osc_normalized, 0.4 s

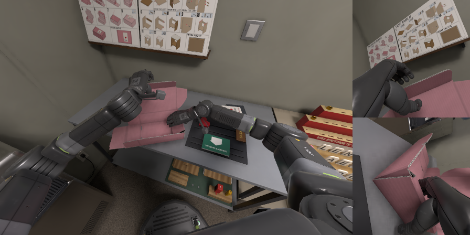R 544 -126 832, 51 4 -86, -8 100 0, 79, tips 15 -1 124, 21 93 126, 4 95 125, -12 95 121, -27 96 107. L 568 -10 1093, 63 -34 -70, -74 0 -67, 50, tips 15 -14 124, 21 -80 125, 4 -80 125, -13 -80 122, -28 -82 110. Base. Head -12 44. Camera 93 -18 1381, 67 -15 -73, -21 -98 1

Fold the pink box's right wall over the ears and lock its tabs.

[-0.081, 0.037, 0.350, 0.028, 0.090, -0.131, -0.64, 0.000, 0.000, 0.000, 0.000, 0.008, 0.000, 0.000, 0.000, 0.000, 0.000, 0.000, 0.000, 0.000, 0.000, 0.000, -0.164, 0.429, -0.048, 0.055, 0.181, -0.099, -0.05, 0.000, 0.000, 0.000, 0.000, 0.000, 0.000, 0.000, 0.000, 0.000, 0.000, 0.000, 0.000, 0.000, 0.000, 0.000, 0.000, 0.000, 0.000, 0.000, 0.000]
